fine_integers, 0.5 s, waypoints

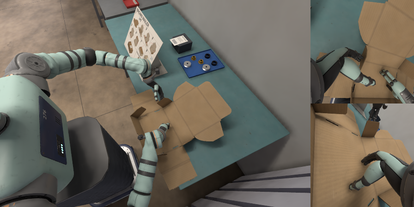R 449 -30 794, 8 -7 -99, 75 66 1, 70, tips 12 -3 104, 17 80 105, 3 80 105. L 498 133 880, -16 -90 -41, -56 -26 79, 70, tips 13 2 104, 18 -81 105, 4 -81 105. Base. Camera 323 -265 1589, 17 47 -87, 92 -39 -3
44873,-3034,79404,12608,27645,-480,7031,1158,-320,10436,1745,7960,10506,323,7981,10498,49783,13257,88025,18805,-6903,2206,7011,1272,212,10447,1774,-8060,10539,351,-8058,10522,0,0,0

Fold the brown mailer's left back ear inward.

44844,-3160,78757,12637,27638,-473,6831,1252,-34,10466,1792,7921,10525,324,8004,10499,54321,14437,90484,16351,-4747,3330,8056,1273,1103,10346,1776,-8866,10444,351,-8953,10521,4,2,0
